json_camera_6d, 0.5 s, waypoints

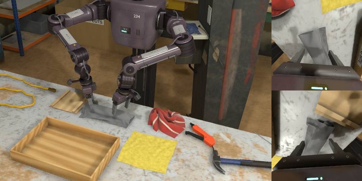R -241 64 1850, 16 84 52, -11 -51 85, 84. L -83 100 1804, -18 77 62, -69 35 -64, 84. Base. Camera 1114, 3 -85 -53
{"right": {"position": [-0.241, 0.064, 1.850], "rotation": [-0.981, 0.196, -0.010, -0.110, -0.511, 0.853], "gripper": 0.084}, "left": {"position": [-0.083, 0.100, 1.804], "rotation": [0.701, 0.542, -0.463, -0.689, 0.346, -0.637], "gripper": 0.084}, "base": [0.000, 0.000, 0.000]}

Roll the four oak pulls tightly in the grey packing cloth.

{"right": {"position": [-0.227, 0.062, 1.859], "rotation": [-0.953, 0.069, 0.294, 0.222, -0.501, 0.837], "gripper": 0.084}, "left": {"position": [-0.089, 0.093, 1.819], "rotation": [0.873, 0.444, -0.202, -0.416, 0.462, -0.783], "gripper": 0.084}, "base": [0.001, 0.000, 0.000]}
